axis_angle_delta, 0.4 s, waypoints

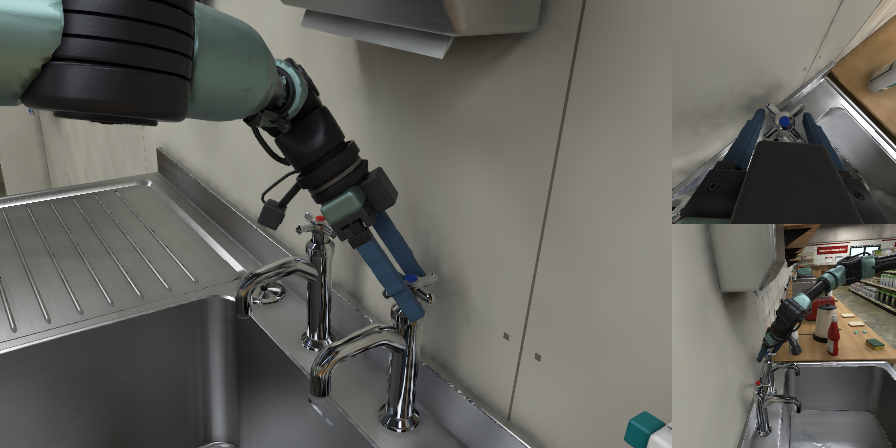R 654 9 1069, 42 -42 -80, -71 -71 0, 56. Camera 263 -420 1400, 51 76 -41, 84 -55 3

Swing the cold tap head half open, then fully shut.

position: -2.5 1.8 3.2; rotation: 0.15 -0.92 -0.36 0.3; gripper: 5.7
